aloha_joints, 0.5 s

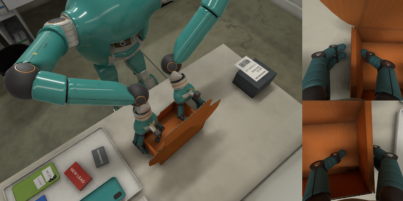R joints 143 63 -113 111 -98 62 -17, 574 -152 21, 36 -6 -93, 9 -99 10, 41, tips 0 -26 144, 12 32 147, -12 33 146. L joints 152 42 -122 113 -117 60 30, 585 41 34, 64 5 -77, 10 -99 3, 35, tips 0 28 145, 12 -24 147, -12 -24 147. Torso joints 294. Base. Camera 820 -270 794, -45 24 -86, 55 84 -5
[2.649, 0.731, -2.121, 1.974, -2.036, 1.043, 0.526, 0.28, 0.000, 0.028, 0.145, 0.012, -0.024, 0.147, -0.012, -0.024, 0.147, 2.492, 1.104, -1.970, 1.942, -1.703, 1.083, -0.290, 0.33, 0.000, -0.026, 0.144, 0.012, 0.032, 0.147, -0.012, 0.033, 0.146, 0.294, 0.000, 0.000, 0.000]

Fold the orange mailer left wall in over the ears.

[2.590, 0.696, -2.136, 1.985, -2.274, 1.158, 0.679, 0.24, 0.000, 0.024, 0.145, 0.012, -0.024, 0.147, -0.012, -0.024, 0.147, 2.481, 1.089, -1.978, 1.933, -1.709, 1.084, -0.286, 0.35, 0.000, -0.031, 0.145, 0.012, 0.031, 0.146, -0.012, 0.030, 0.147, 0.295, 0.000, 0.000, 0.000]
